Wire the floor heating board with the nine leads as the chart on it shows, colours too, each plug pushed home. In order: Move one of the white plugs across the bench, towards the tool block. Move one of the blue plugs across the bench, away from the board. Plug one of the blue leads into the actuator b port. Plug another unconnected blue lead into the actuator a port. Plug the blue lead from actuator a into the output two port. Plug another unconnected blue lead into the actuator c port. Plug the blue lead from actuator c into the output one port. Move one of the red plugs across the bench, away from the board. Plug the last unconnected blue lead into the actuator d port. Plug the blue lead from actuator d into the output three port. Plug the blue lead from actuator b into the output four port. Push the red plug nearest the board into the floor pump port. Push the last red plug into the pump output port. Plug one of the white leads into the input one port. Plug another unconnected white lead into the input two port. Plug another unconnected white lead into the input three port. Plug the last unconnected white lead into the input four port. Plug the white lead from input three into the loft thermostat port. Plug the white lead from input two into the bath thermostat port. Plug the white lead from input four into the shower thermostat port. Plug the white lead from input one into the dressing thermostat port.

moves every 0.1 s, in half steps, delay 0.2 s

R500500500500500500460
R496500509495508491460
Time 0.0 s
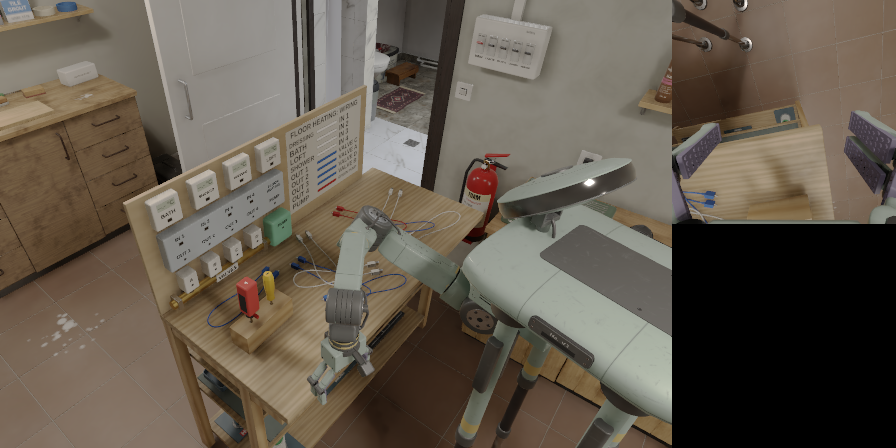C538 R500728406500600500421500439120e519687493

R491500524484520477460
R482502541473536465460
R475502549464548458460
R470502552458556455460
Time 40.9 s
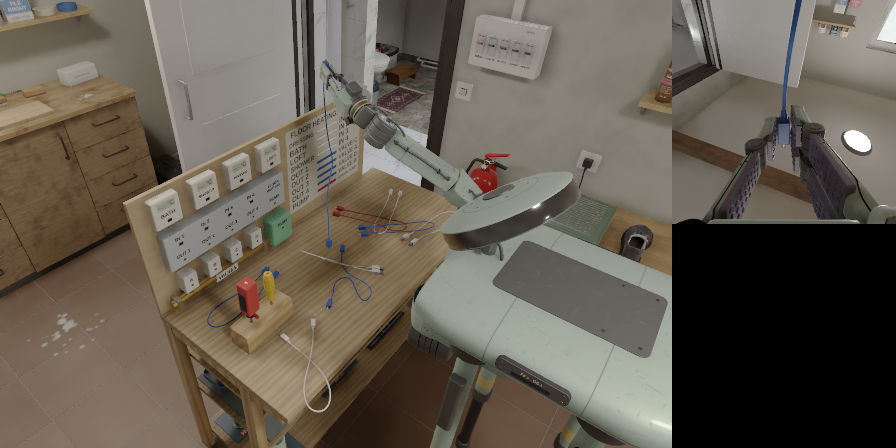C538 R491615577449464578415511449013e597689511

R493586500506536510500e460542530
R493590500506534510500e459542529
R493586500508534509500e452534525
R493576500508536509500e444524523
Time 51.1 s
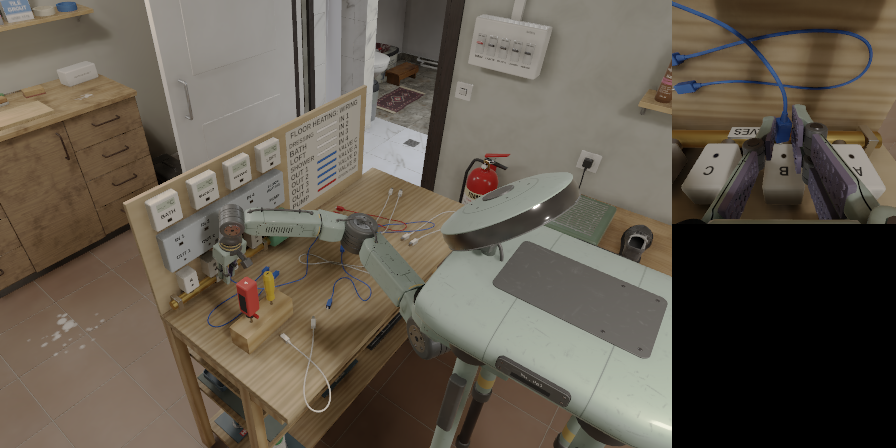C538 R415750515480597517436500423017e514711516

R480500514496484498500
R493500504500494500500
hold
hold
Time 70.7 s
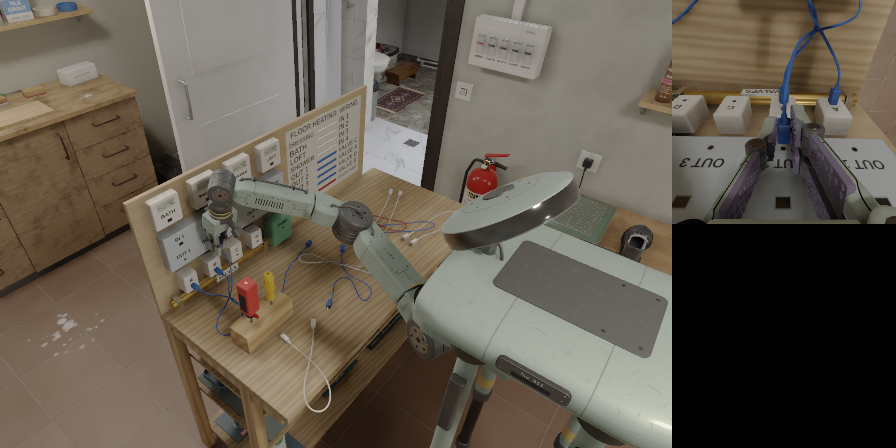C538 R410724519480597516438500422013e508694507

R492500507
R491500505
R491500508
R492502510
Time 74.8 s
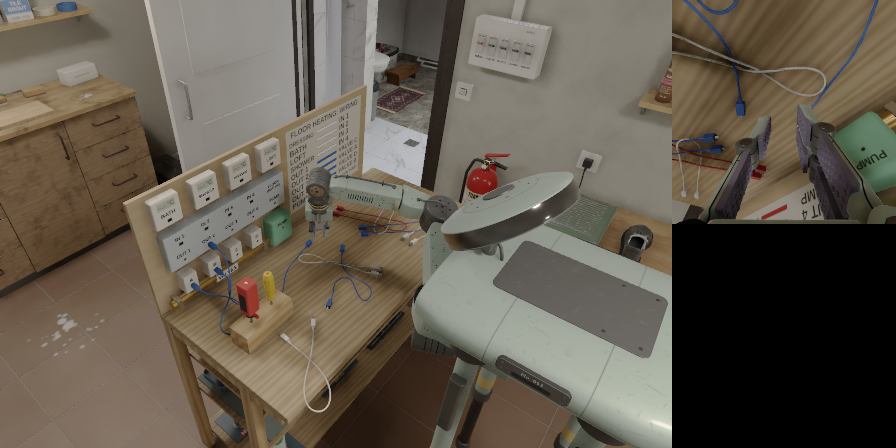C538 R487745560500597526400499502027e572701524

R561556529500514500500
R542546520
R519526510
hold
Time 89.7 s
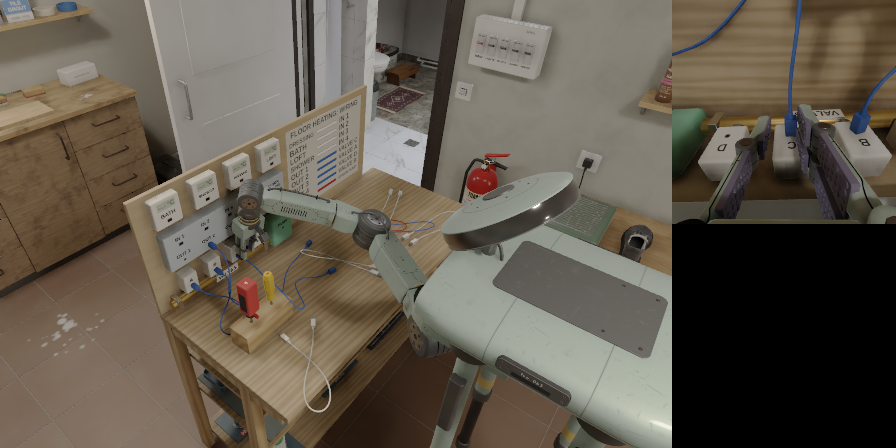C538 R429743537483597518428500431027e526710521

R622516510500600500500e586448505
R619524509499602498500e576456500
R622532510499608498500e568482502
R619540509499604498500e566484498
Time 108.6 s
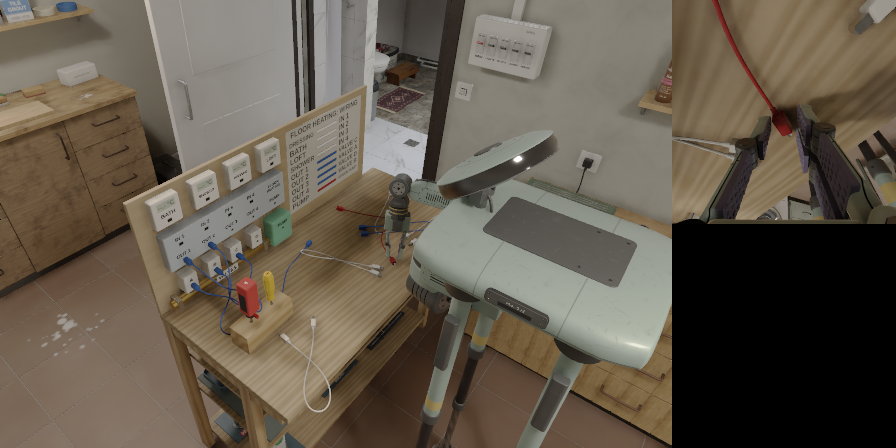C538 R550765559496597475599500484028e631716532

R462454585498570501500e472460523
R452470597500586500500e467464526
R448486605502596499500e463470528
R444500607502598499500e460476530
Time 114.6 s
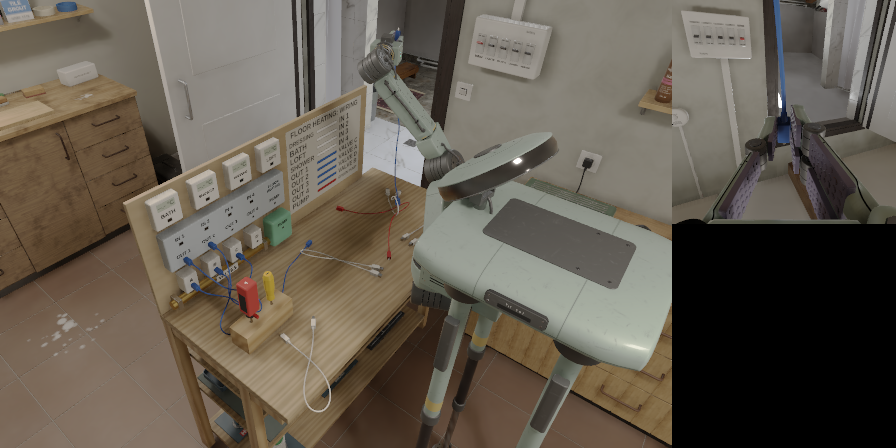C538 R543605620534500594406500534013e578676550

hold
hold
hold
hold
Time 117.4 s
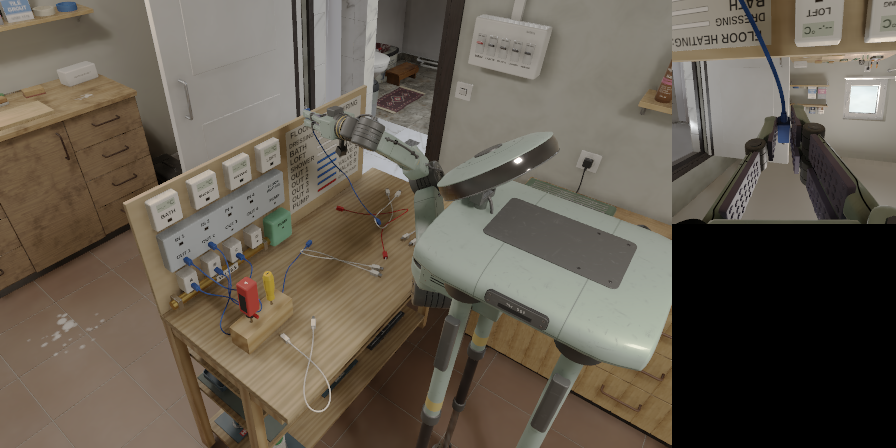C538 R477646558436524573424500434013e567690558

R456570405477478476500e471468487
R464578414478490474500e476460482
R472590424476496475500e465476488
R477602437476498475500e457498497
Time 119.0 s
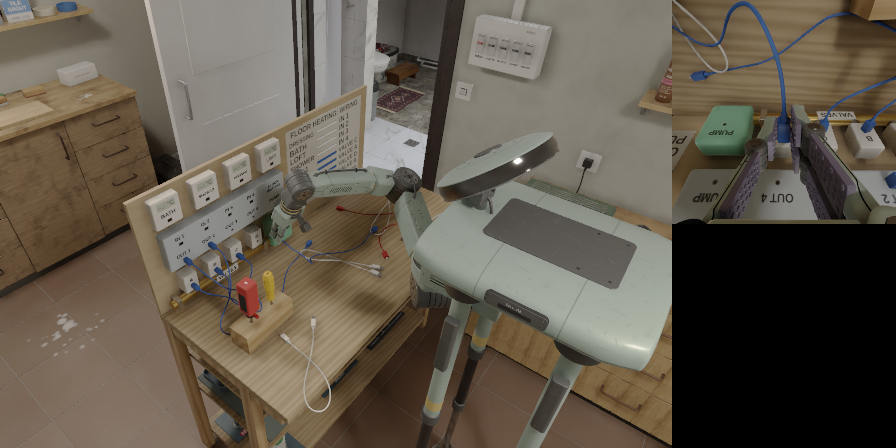C538 R451735541472593523436500423013e549702561

R456562547492500491500
R465538535495500496500
R481514518
hold
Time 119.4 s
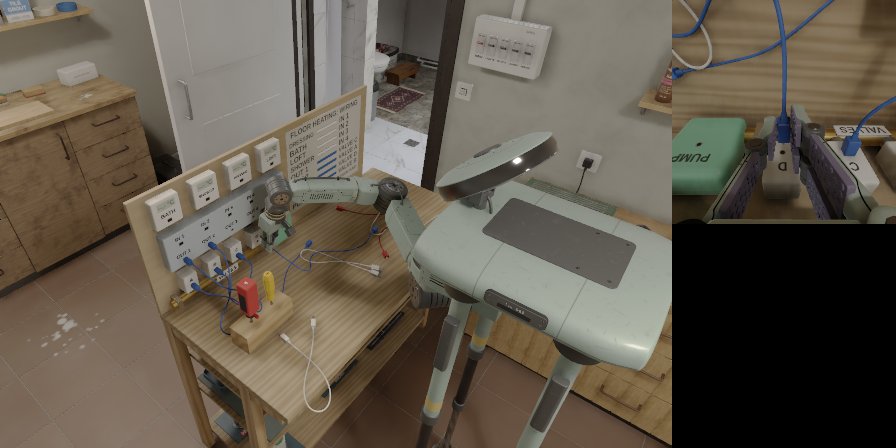C538 R442750551481597516436500423013e540710561

hold
hold
hold
R500500500
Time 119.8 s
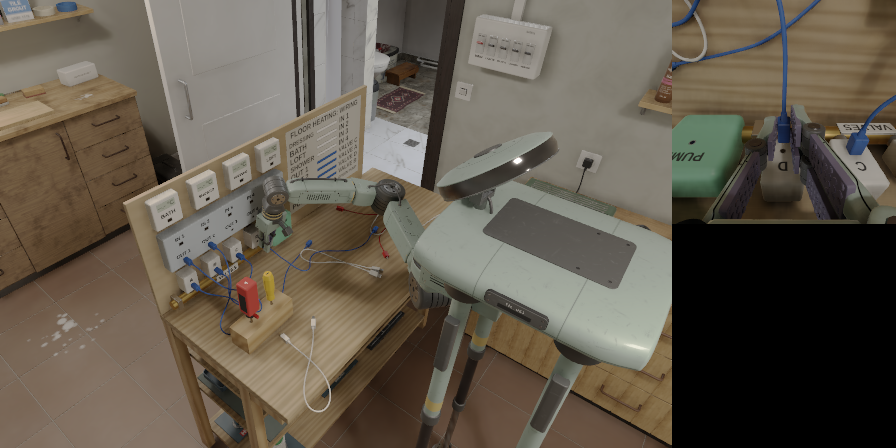C538 R441750551480597516436500423013e539710560

hold
hold
hold
hold
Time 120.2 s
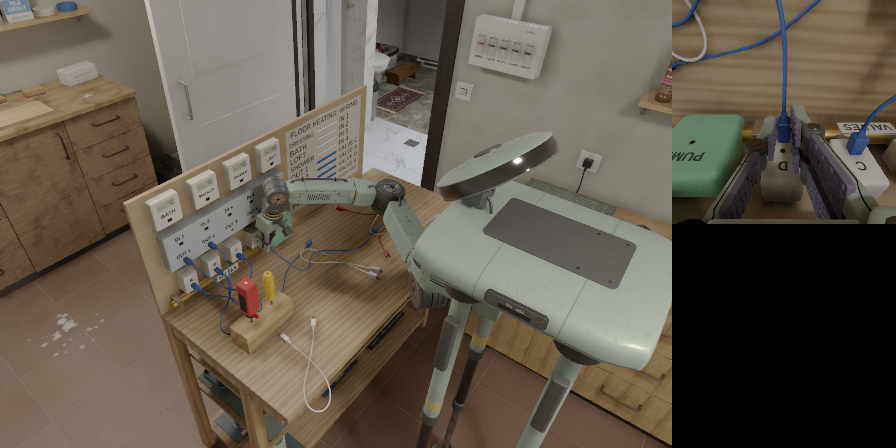C538 R441750551480597516436500423013e540710560

hold
R498500501
R496498505499498498500
R492498507498498497500
R492498507
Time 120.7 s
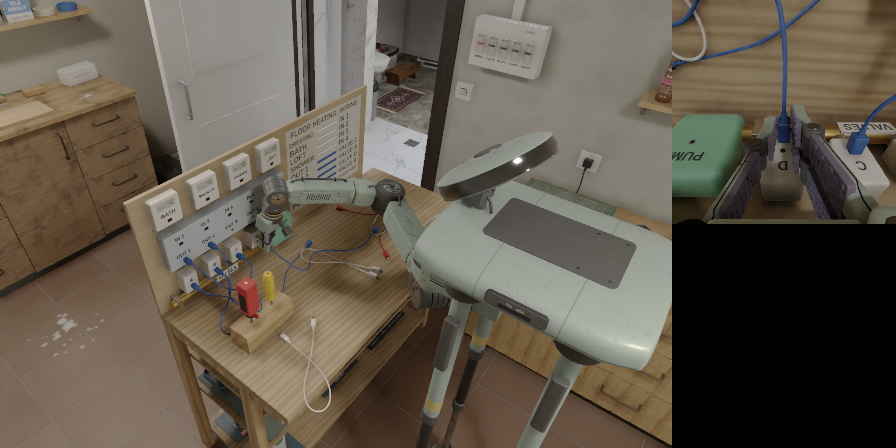C538 R441750552480597516437500423013e539710560

R491500505
R492500507
R492500507
R492500507
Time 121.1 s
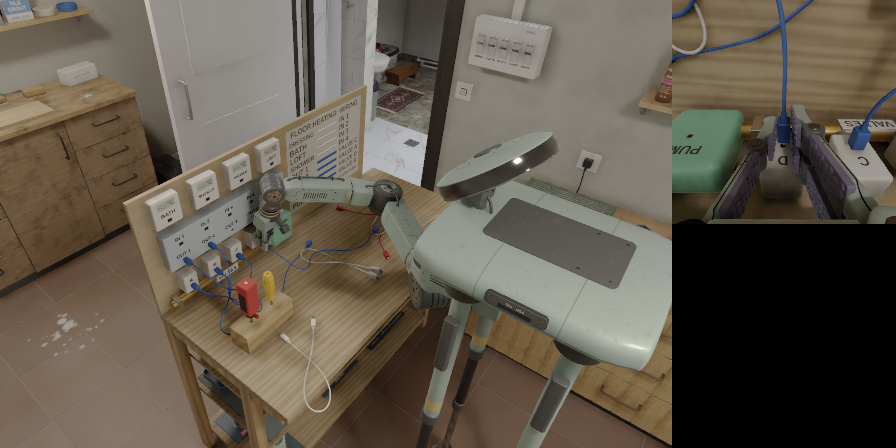C538 R439750553481597515437500423013e537710560

R491500505
R491500505
R491500508e496492498
R490498511
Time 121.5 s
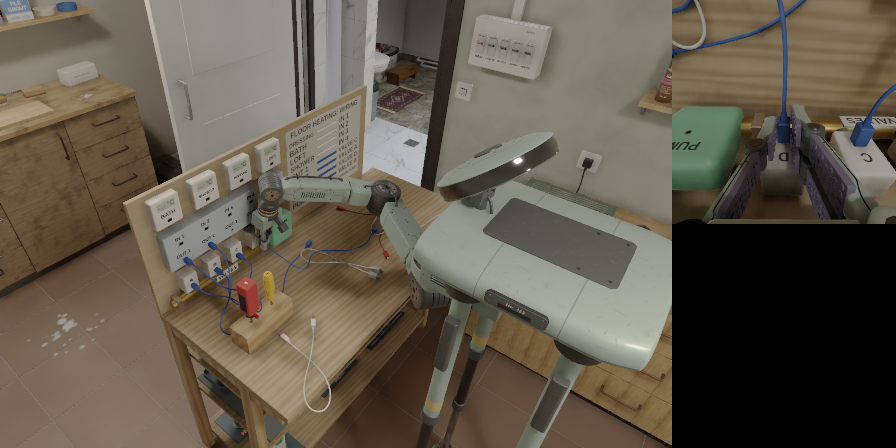C538 R438750554482597515437500423013e536710559

R488498512
R488498512
R490498511
R492498507
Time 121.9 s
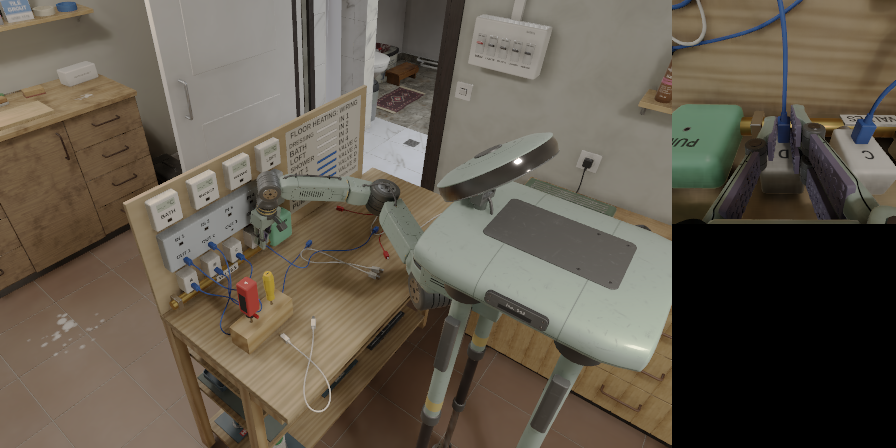C538 R437749555483597514437500422014e535709559

R495500503
R497500499
R499500498
R499500498
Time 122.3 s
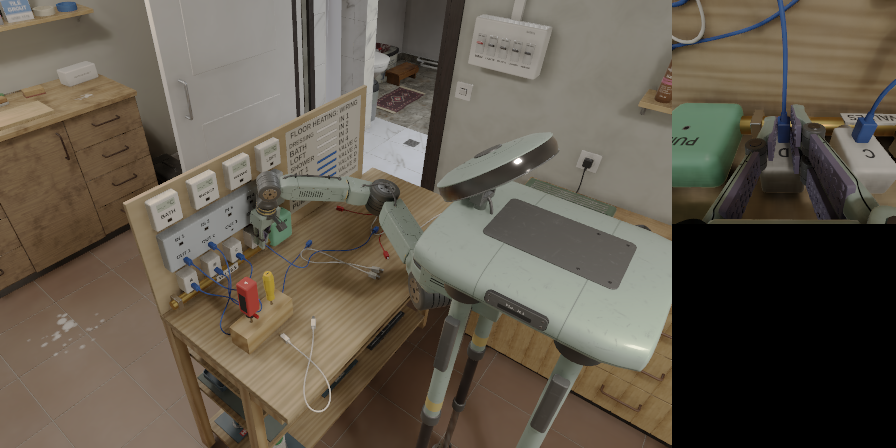C538 R437750555482597515437500423013e535709559

hold
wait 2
R497500499500500500514
hold
R500500500
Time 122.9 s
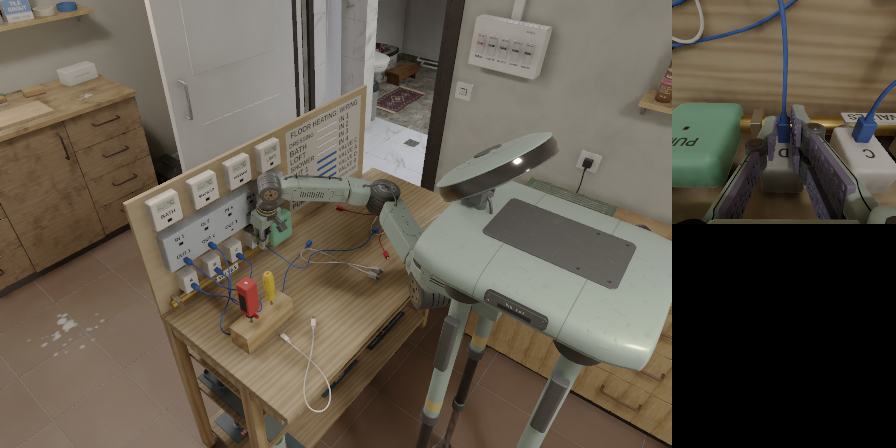C538 R437750555481597515436500423013e535709559

hold
R503496501
R511480498
R526462501500502500500
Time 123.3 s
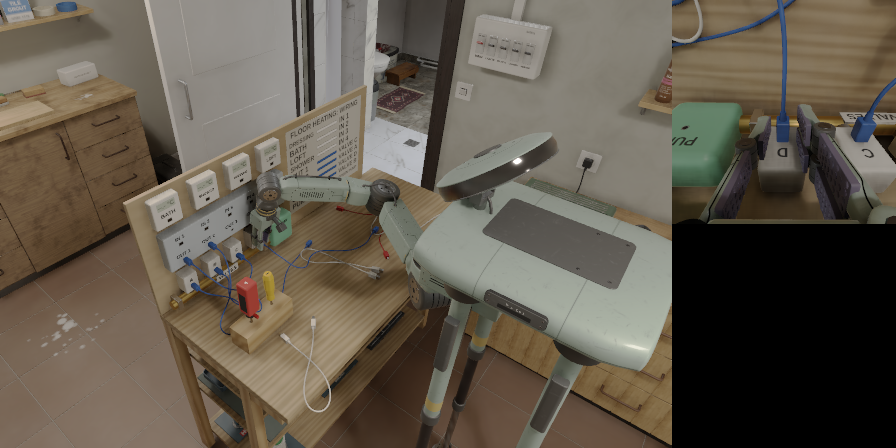C538 R437750555482597515436500423028e535709559

R557466518500512500500
R588482536500524500500e579488516
R603494546500536500500e592492516
R609498548500544500500e594494510
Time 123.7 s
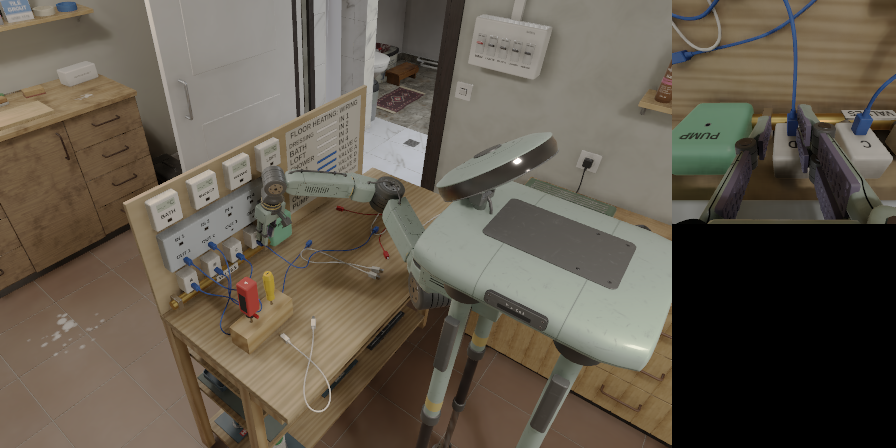C538 R443744556482597516434500425028e541707560

R609504548500548500500e591498505
R607508549499552498500e586502501
R609510548499556498500e587488494
R608512546500558500500e588468484
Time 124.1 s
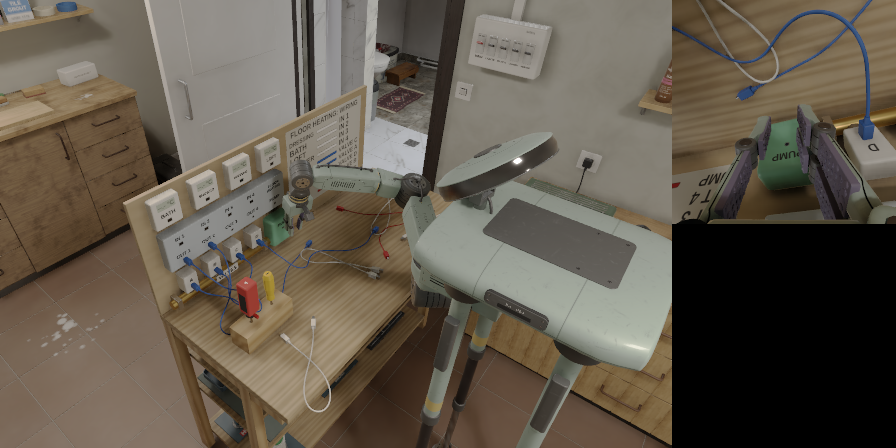C538 R466743566487597522414500449028e561706563

R607514544500560500500e581472480
R605516545499560498500e575490482
R606518547499558498500e572502481
R604520543501552497500e567506480
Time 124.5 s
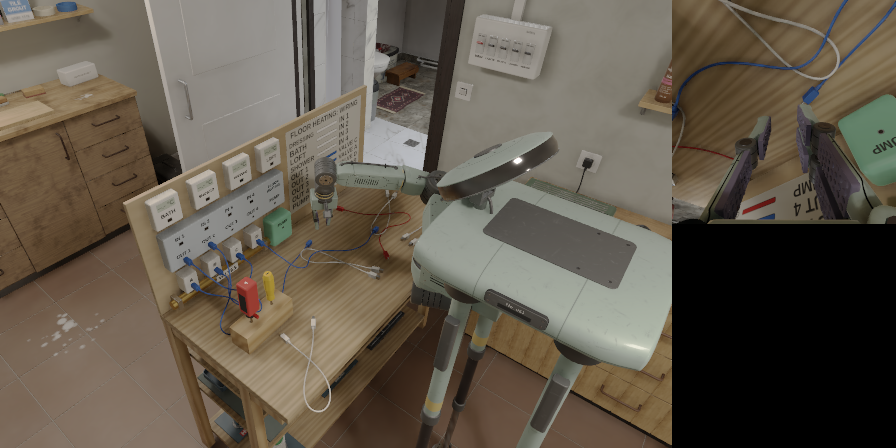C538 R490746577497597525401499490028e581702560

R604522543501550497500e568508477
R604526543502546499500e567514475
R598532540500538500500e559516475
R588536536499530498500e553518476
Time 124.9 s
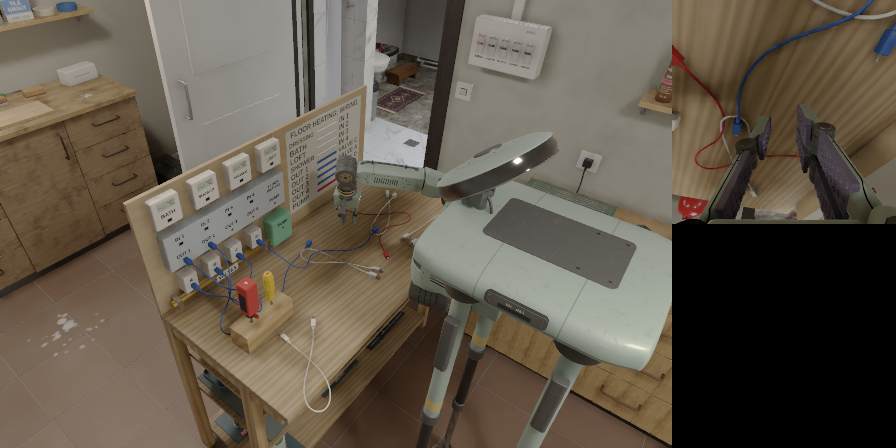C538 R516751588509597524407500536028e600704554

R565538529501518497500e538518482
R541534518502508499500
R517520506
hold
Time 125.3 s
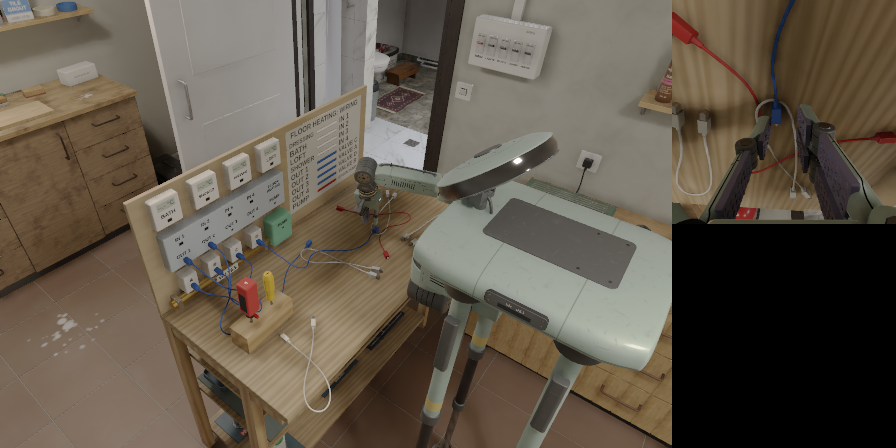C538 R532758595513597522415500552028e608707550

R500500500
hold
R500502500
R501520502
R501538502500498500500
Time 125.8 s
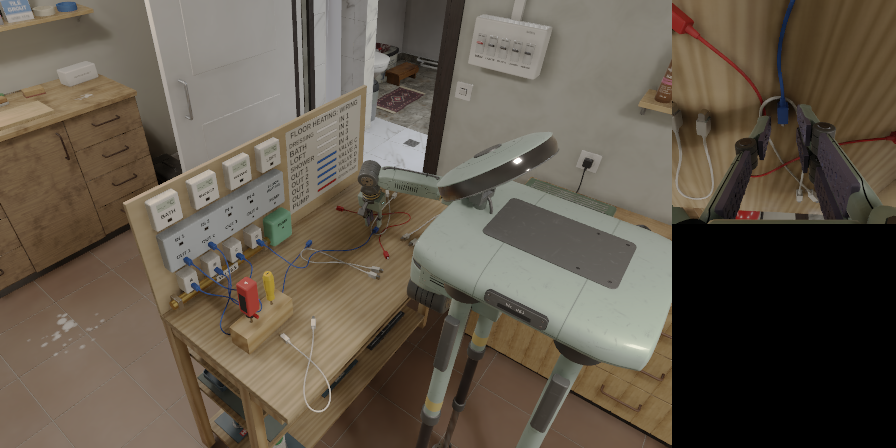C538 R534760596514597522415500553028e610709550

R500538500
R502526499
R502516499
R502510499500500500473
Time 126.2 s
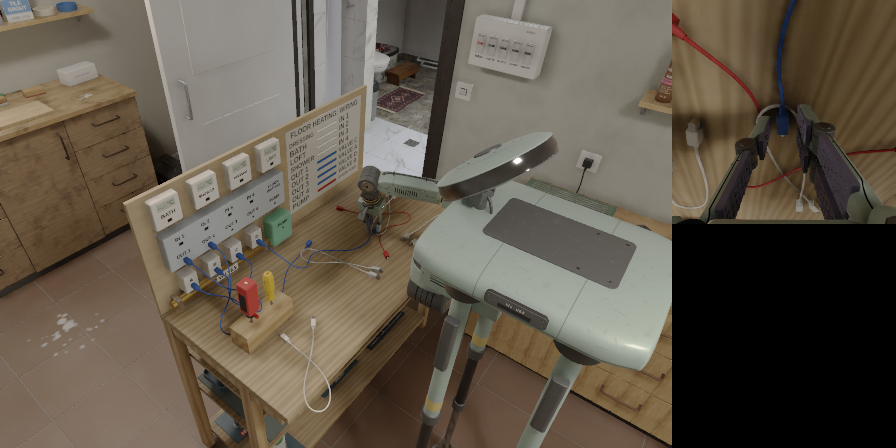C538 R535767596514597522415500552028e610712550

hold
hold
hold
hold
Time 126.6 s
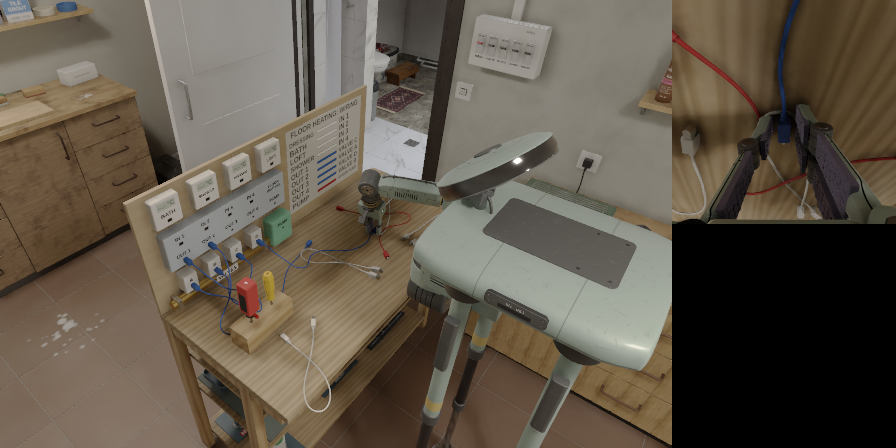C538 R535769596514597522415500552018e611714550

hold
R499496498
R494476497e496480500
R486454492500498500500
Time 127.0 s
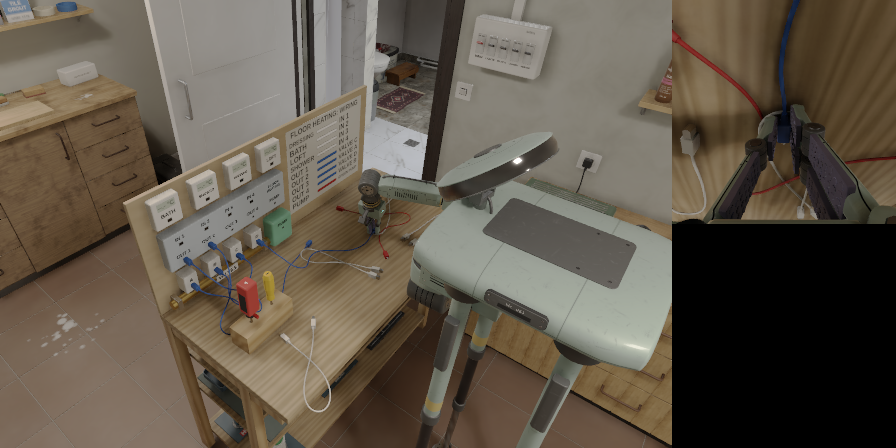C538 R535769596514597522415500552013e611714550

R460442475498492501500
R435440459498484501500
R417442449499476498500e446462522
R415448445499472498500e443464522
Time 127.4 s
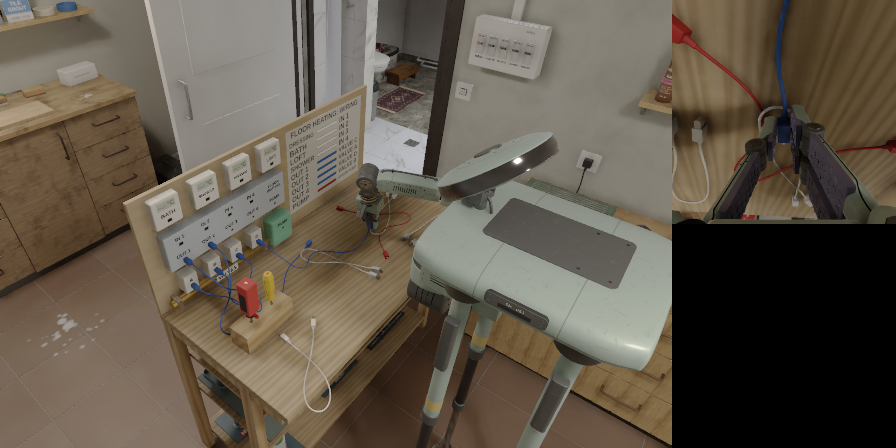C538 R531761593512597522413500550013e608709551

R414454444500466500500e442474520
R411456443501462502500e441478518
R411460443500460500500e438480517
R410462441498458501500e433482516
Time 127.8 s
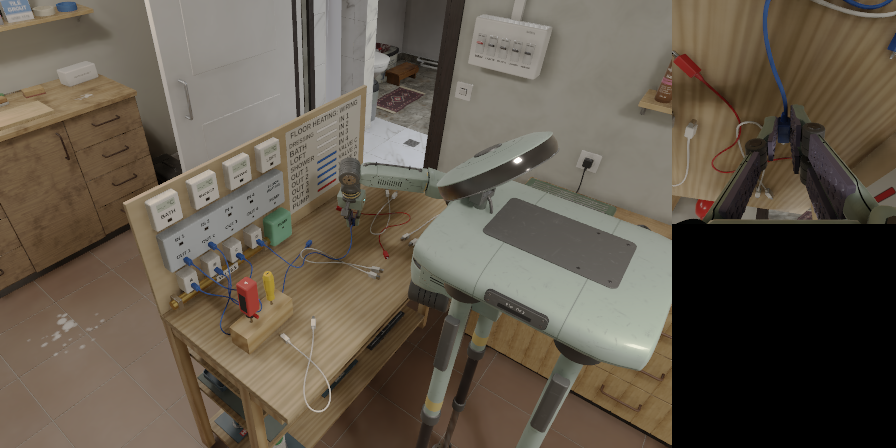C538 R512749581508597525405500530013e596702555

R407462441498456501500e429482514
R408466442500456500500e425484511
R407468443500454500500e422488509
R404468443501454502500e420488505
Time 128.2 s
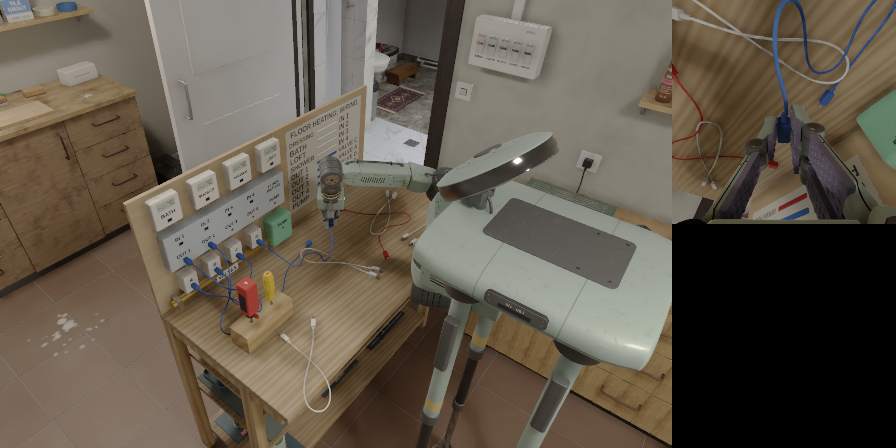C538 R489739566499597526400501494013e576696559

R407472443499456503500e419490501
R407472443498456501500e419490496
R405472444500458500500e413490490
R401474445501460502500e410490485
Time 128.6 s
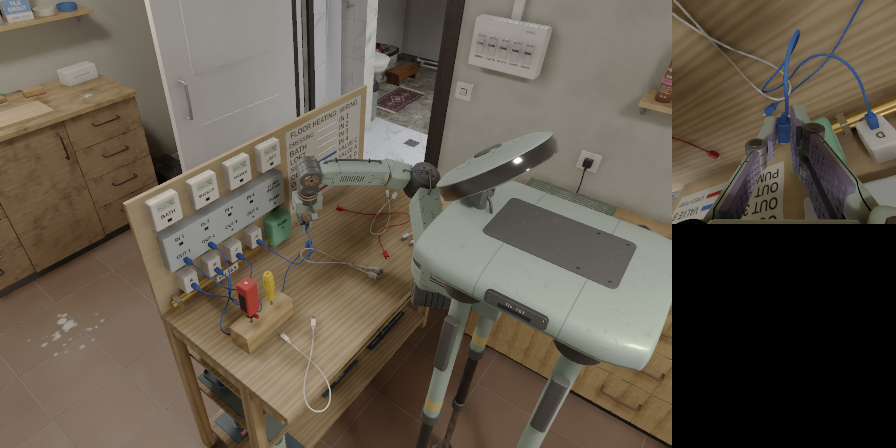C538 R471733555491597524407500464013e562694560

R400478447501462502500e410494481
R400478452499466503500e410496476
R399482457499470503500e411496471
R405486465501476502500e418496467
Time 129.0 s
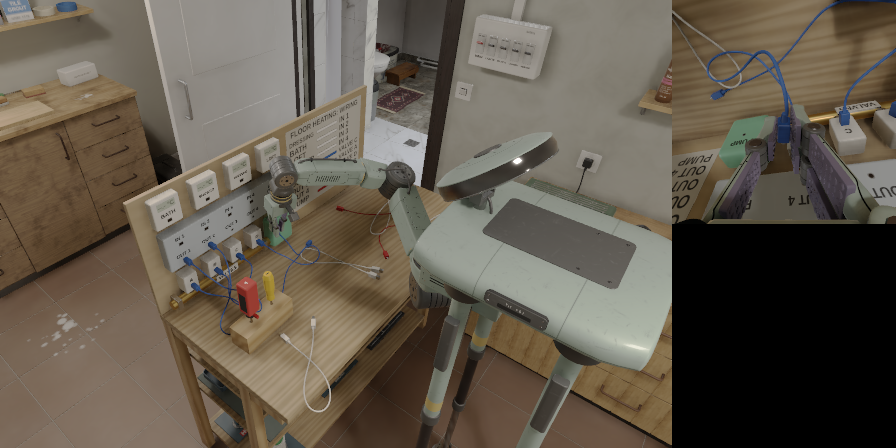C538 R449727543485597520422501437013e542692556

R424494482501484502500e437500472
R447500496501492502500
R473502502
hold
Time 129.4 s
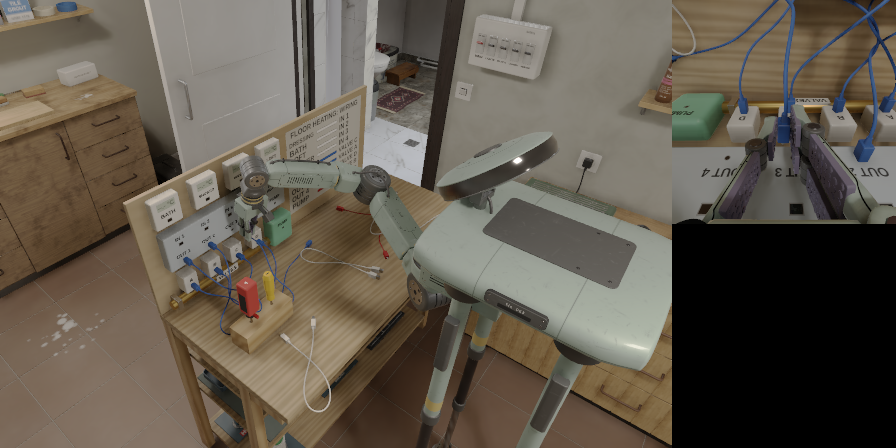C538 R428724535481597516436500423013e521691548

hold
hold
hold
hold
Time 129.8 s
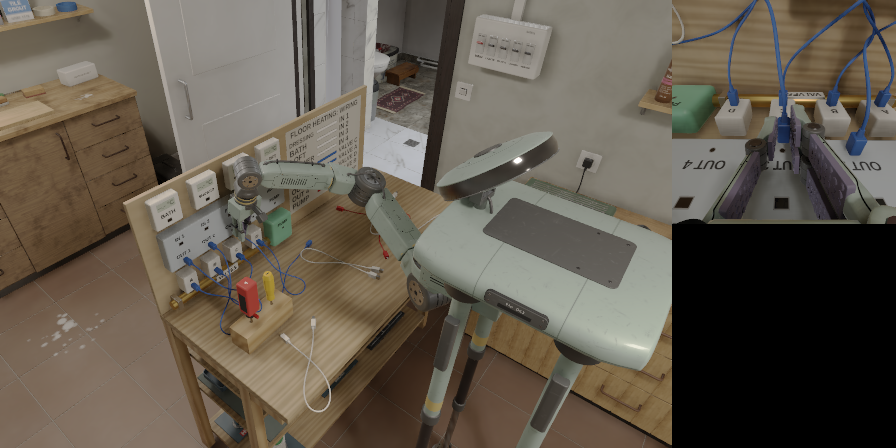C538 R426724535480597516436500423013e521692548

hold
hold
R498500501
hold
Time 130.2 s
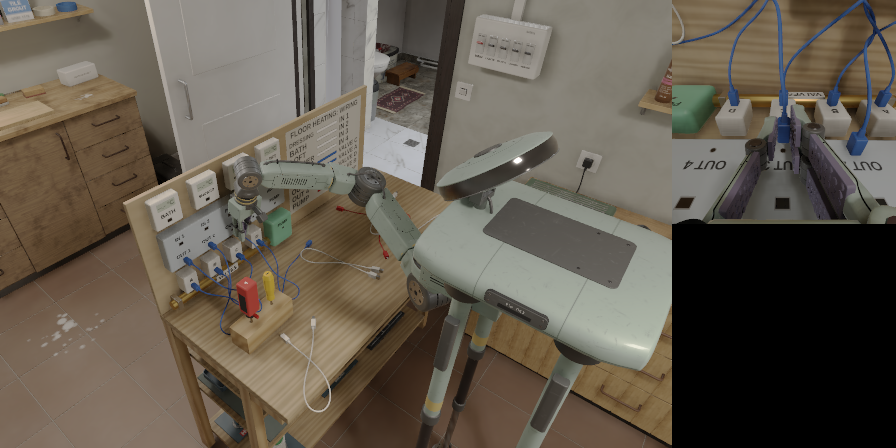C538 R426724535480597516436500423013e521692548

R500500500
hold
hold
hold
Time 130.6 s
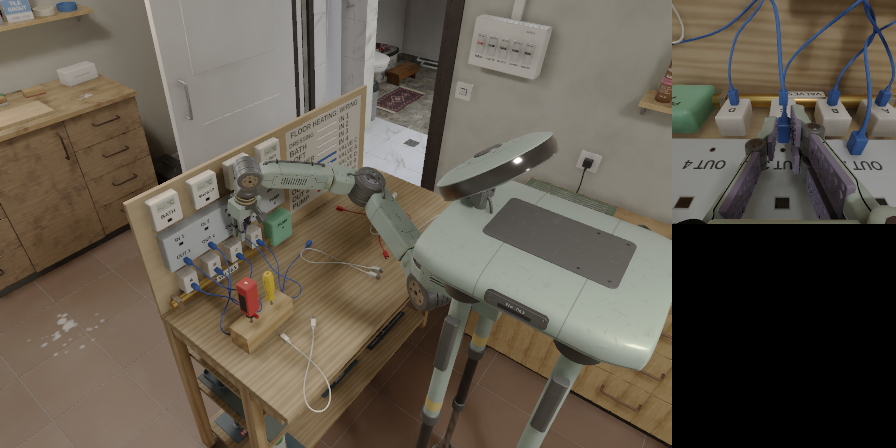C538 R426724535480597516436500423013e521692548

hold
hold
R498500501500498500500
R496498505501494502500
R492498507
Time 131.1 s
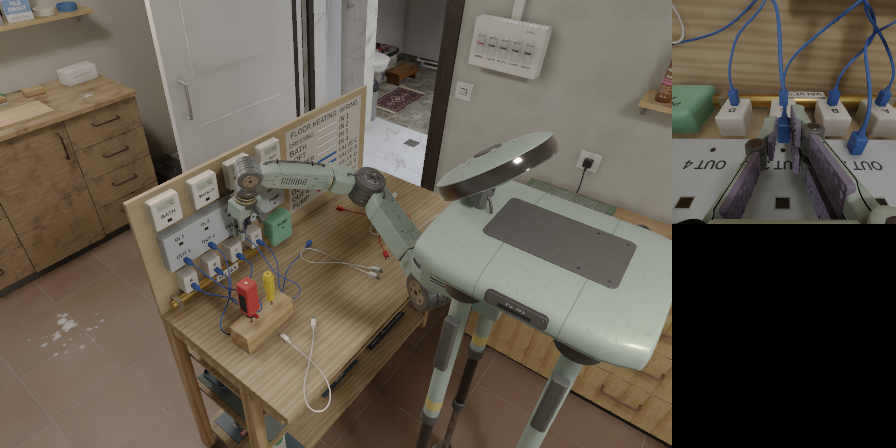C538 R426724535480597516436500423013e521692548

R492500507500498500500
R491500505
R491500505
R492500507
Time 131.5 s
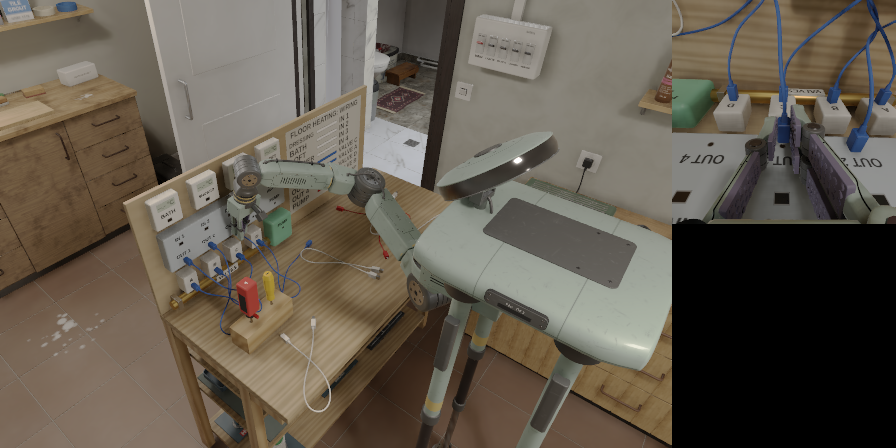C538 R424724536480597516438500421013e520692548

R491500505
R492500507
R492500510
R490502511
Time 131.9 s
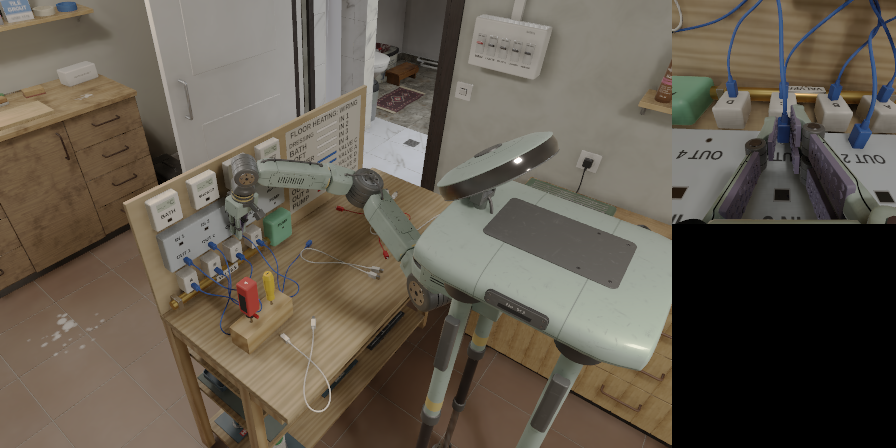C538 R423724537480597516438500421013e519692547

R491502512
R489502513
R487504514
R488504512
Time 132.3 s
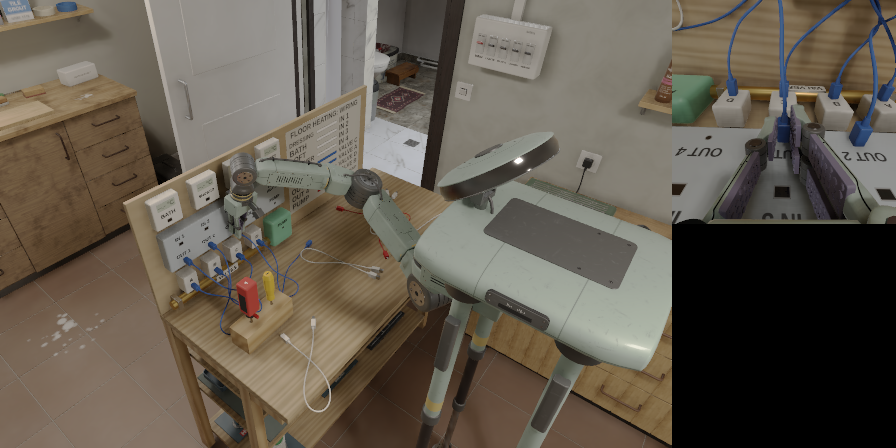C538 R422723538481597515439500421013e518693546

R491504508
R493504504
R494504501
R496504500
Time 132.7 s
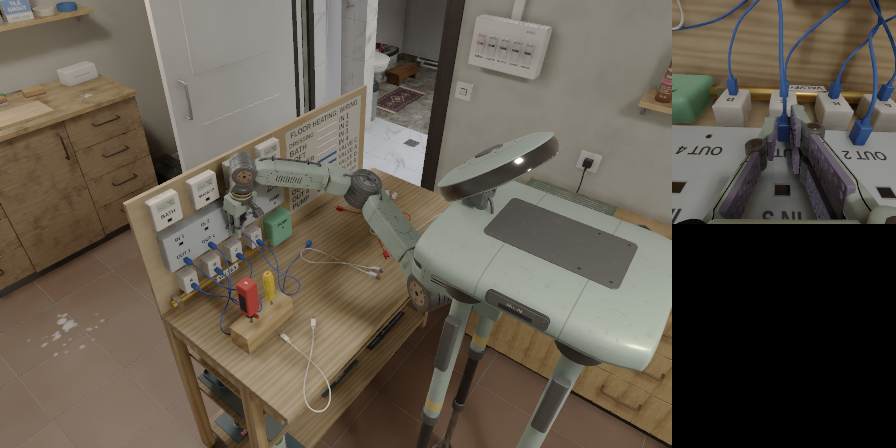C538 R422723538481597515439500421013e518693546

hold
hold
hold
R497500499
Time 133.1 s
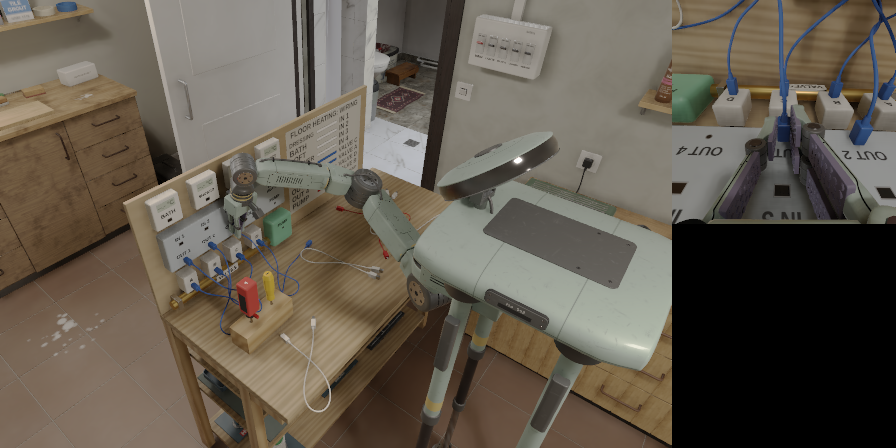C538 R422723538480597516438501421013e518693547

R499500498
R499500498502500503500
R501502497506500506500e515494505
R501502497507498508500
R499502498505498509500
R497500502503500505500
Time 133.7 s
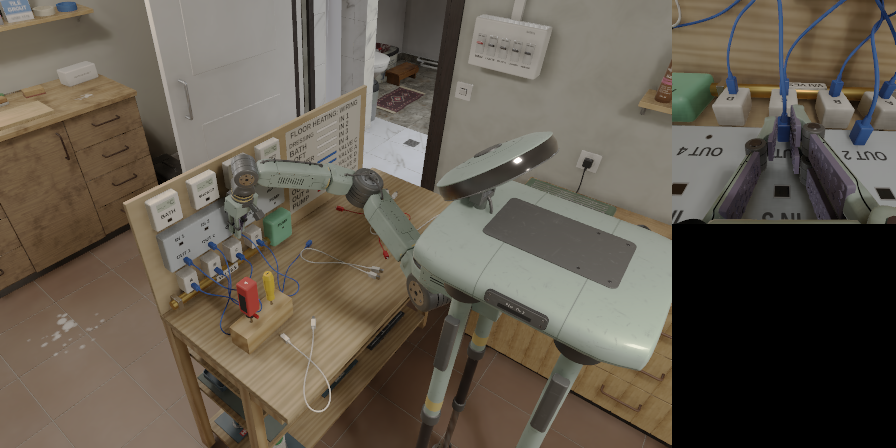C538 R422724538477595519438501421013e520692548

R494500506
R492500510
R491500512
R489500513
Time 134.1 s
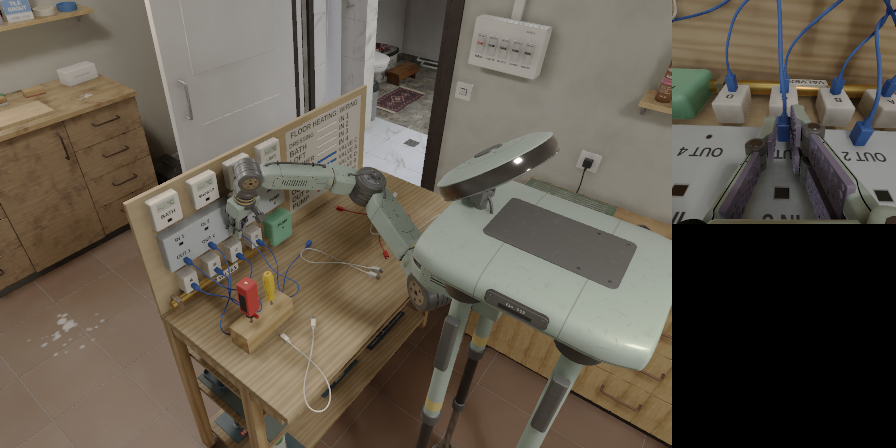C538 R423724538475595521438501421013e521692548

hold
R494500506
R498500501
R499500498
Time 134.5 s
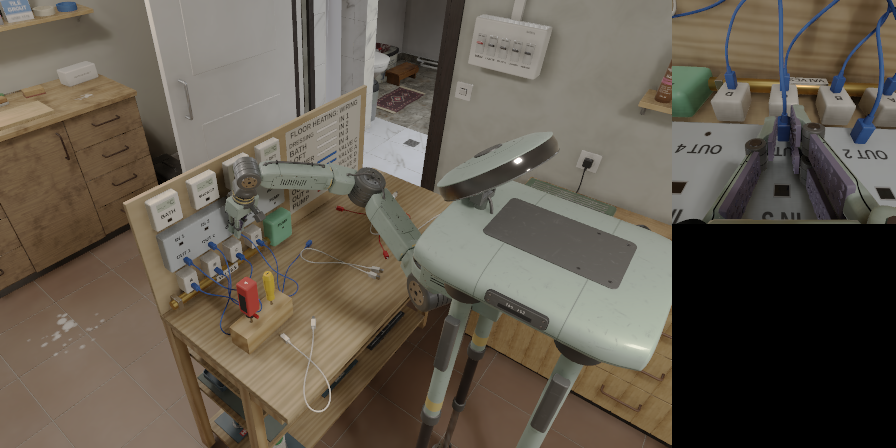C538 R422724538475595520439501421013e521692548

R501500497
R501500497
hold
hold
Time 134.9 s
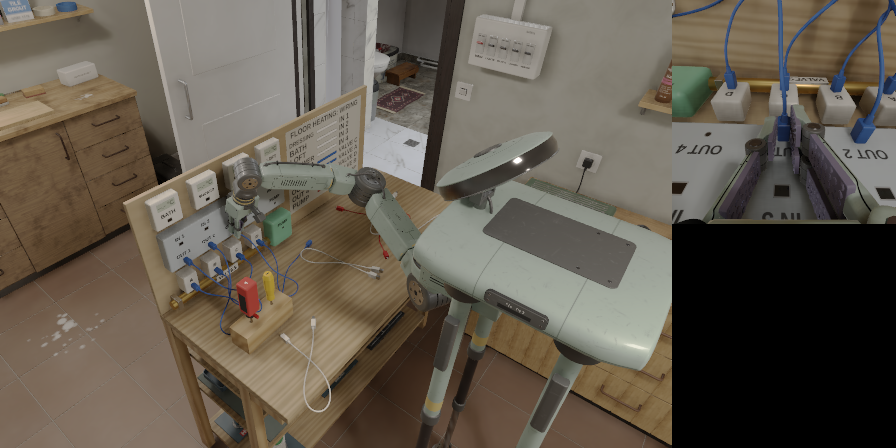C538 R422724538474594521438501421013e521692548

hold
R499500498
R497500499499500498514
hold
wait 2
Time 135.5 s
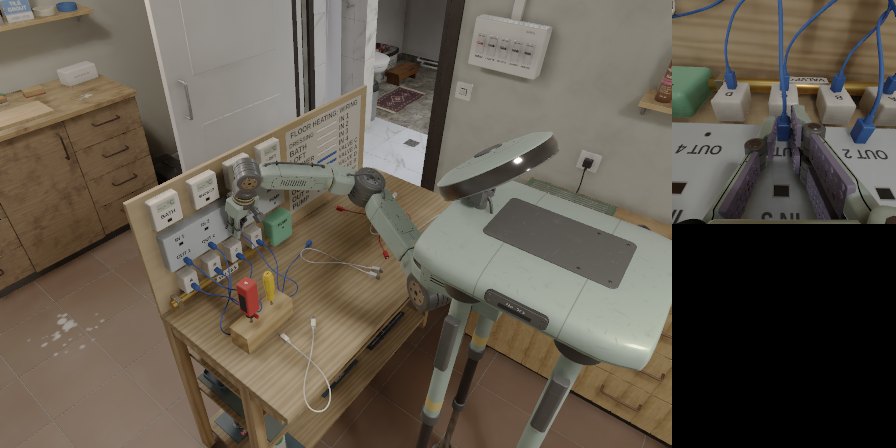C538 R422724538475594521438501422017e521692548

R503496501
R510478497
R524460498500502500500
R552470518500514500500e542478513
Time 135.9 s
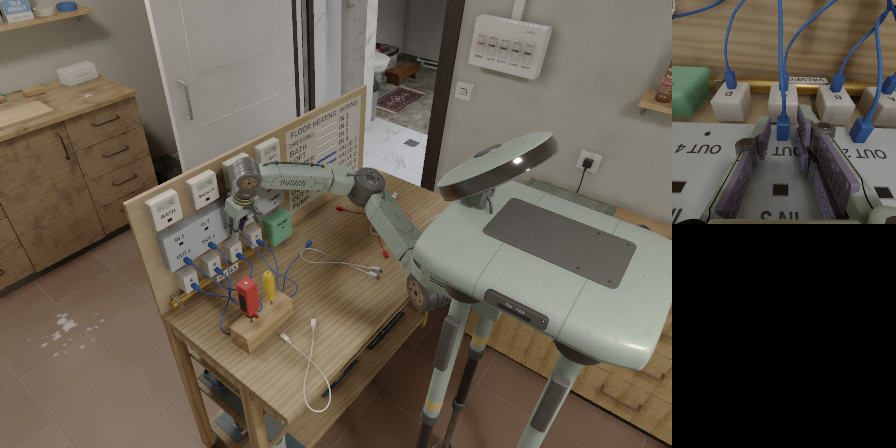C538 R422723538475594521438501422027e520692548

R579494540497530499500e565484524
R588518555497548499500e572496528
R588538560496560498500e563504525
R581554559496568498500e552510521
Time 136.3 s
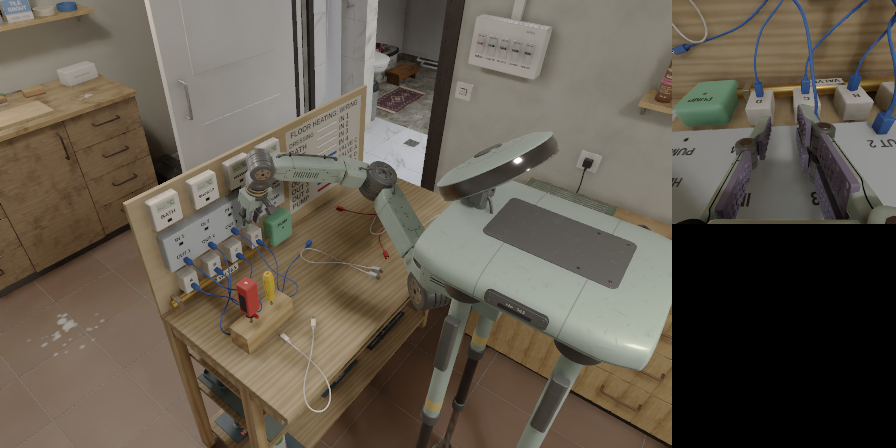C538 R435719543478595524426500432027e529688551

R575562561496574498500e542514517
R571570563496580498500e535518517
R563572560495578499500e530522515
R560576560496576500500
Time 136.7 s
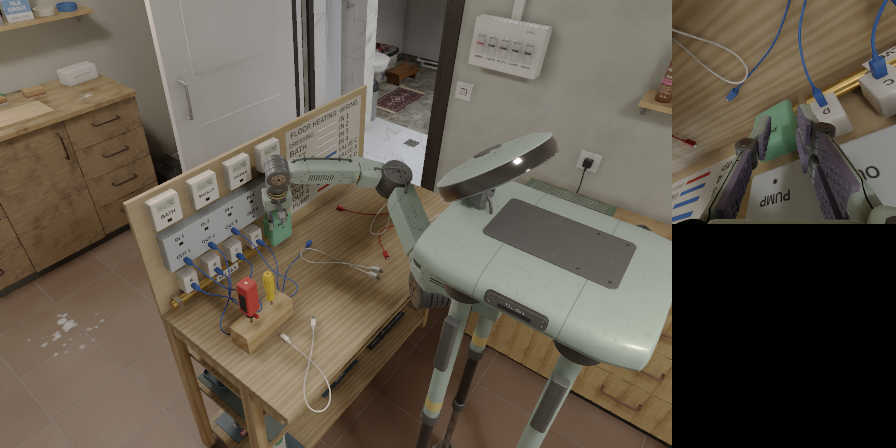C538 R452731557494595529402500479027e542690556

R558576556496570500500
R554576552497560499500
R548574546498548501500e529532513
R537562532498530501500e527524510
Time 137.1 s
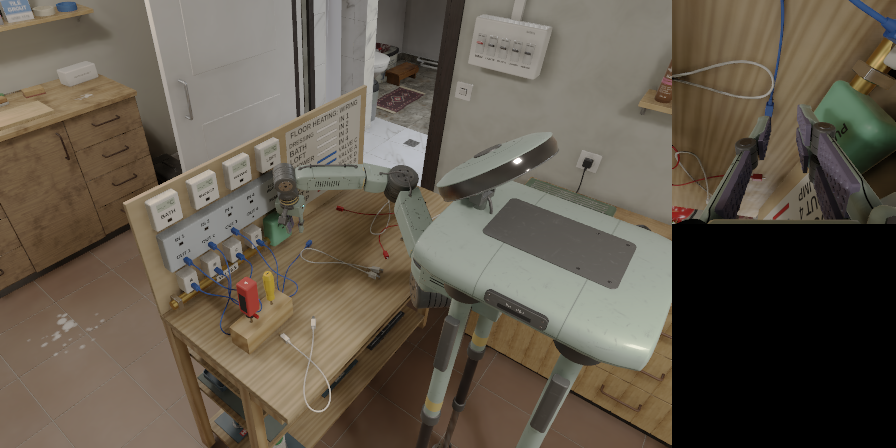C538 R466748570509596525406500535027e549697559

R525546520500516500500
R511522510
hold
R499500498
